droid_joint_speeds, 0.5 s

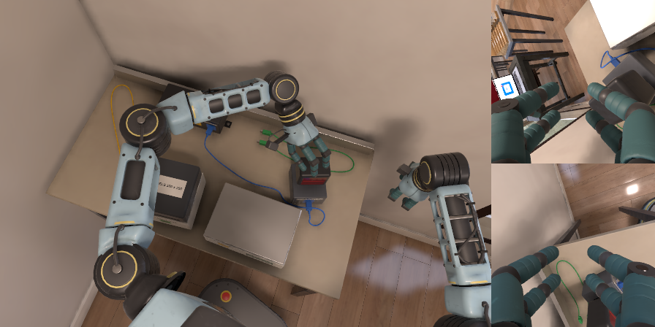R joints 87 19 -80 64 77 -89 -138, 621 -112 228, 19 2 -98, -98 -2 -19, 30, tips 18 -23 131, 19 23 131, -19 23 131, -19 -23 131. L joints 91 43 -94 77 135 -75 -78, 520 101 252, -18 -68 -71, 18 69 -70, 30, tips 18 23 131, 19 -23 131, -19 -23 131, -19 23 131. Torso joints 731. Base. Camera 157 33 1084, 29 23 -93, 62 -79 0

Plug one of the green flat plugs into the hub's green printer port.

[-0.01, 0.04, 0.00, 0.05, 0.00, 0.01, 0.00, 0.73, 0.000, 0.000, 0.000, 0.000, 0.000, 0.000, 0.000, 0.000, 0.000, 0.000, 0.000, 0.000, 0.01, -0.01, 0.00, 0.02, -0.01, 0.02, 0.03, 0.73, 0.000, 0.000, 0.000, 0.000, 0.000, 0.000, 0.000, 0.000, 0.000, 0.000, 0.000, 0.000, 0.000, -0.005, 0.099, 0.407]
